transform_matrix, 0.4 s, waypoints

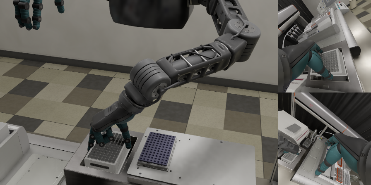R 632 -72 1387, 0 0 -100, 100 0 0, 96, tips 15 -12 123, 21 106 124, 4 106 125, -13 107 122. L 672 74 1068, 3 1 -100, -38 92 0, 59, tips 15 3 125, 15 -96 127, 6 -45 62, -10 -43 56. Base. Camera 1233 335 1604, -81 -26 -52, -30 96 -1
right matrix: 0.001 1.000 -0.001 0.632 1.000 -0.001 0.000 -0.072 0.000 -0.001 -1.000 1.387; gripper: 0.096; thumb: 0.015 -0.012 0.123; index: 0.021 0.106 0.124; middle: 0.004 0.106 0.125; ring: -0.013 0.107 0.122
left matrix: -0.923 -0.384 0.026 0.672 -0.384 0.923 0.013 0.074 -0.029 0.002 -1.000 1.068; gripper: 0.059; thumb: 0.015 0.003 0.125; index: 0.015 -0.096 0.127; middle: 0.006 -0.045 0.062; ring: -0.010 -0.043 0.056
base: 0.000 0.000 0.000

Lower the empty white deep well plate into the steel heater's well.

right matrix: 0.000 1.000 -0.001 0.632 1.000 0.000 0.000 -0.071 0.000 -0.001 -1.000 1.387
left matrix: -0.923 -0.384 0.023 0.672 -0.384 0.923 0.020 0.076 -0.029 0.010 -1.000 1.067; gripper: 0.044; thumb: 0.015 -0.013 0.127; index: 0.015 -0.079 0.129
